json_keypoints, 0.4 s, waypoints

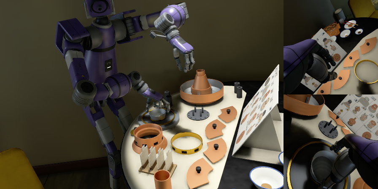R 354 48 66, 1 -1 -100, 82 58 0, 96, tips 15 -10 123, 24 102 126, 6 104 125, -10 40 63. L 561 42 338, 0 0 -100, -100 0 0, 15, tips 15 -32 124, 24 -62 125, 6 -62 125, -10 -40 66. Base. Camera 1248 -812 712, -70 60 -40, 69 71 -14
{"right": {"points": [353.4, 48.5, 186.0, 306.6, 14.3, 66.0, 401.5, 81.0, 66.1], "thumb": [14.9, -10.2, 123.4], "index": [23.9, 102.1, 125.5], "middle": [6.0, 104.2, 125.4], "ring": [-10.0, 39.5, 63.4]}, "left": {"points": [560.6, 42.2, 458.0, 543.0, 42.2, 338.0, 578.1, 42.2, 338.0], "thumb": [15.2, -31.8, 124.3], "index": [23.8, -61.9, 125.3], "middle": [6.0, -61.9, 125.4], "ring": [-9.9, -40.5, 66.5]}, "base": [0.0, 0.0, 0.000]}

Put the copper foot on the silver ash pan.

{"right": {"points": [375.5, 7.5, 223.1, 343.1, -27.1, 103.1, 410.7, 39.6, 103.1], "thumb": [14.9, 5.8, 124.6], "index": [23.5, 92.3, 125.8], "middle": [6.0, 91.8, 125.4], "ring": [-10.0, 39.8, 65.2]}, "left": {"points": [559.5, 42.0, 457.2, 542.2, 42.1, 337.2, 576.8, 42.1, 337.2], "thumb": [15.3, -32.0, 124.3], "index": [24.0, -61.7, 124.7], "middle": [6.8, -61.6, 125.5], "ring": [-10.7, -40.5, 66.1]}, "base": [-0.2, -0.2, 0.000]}
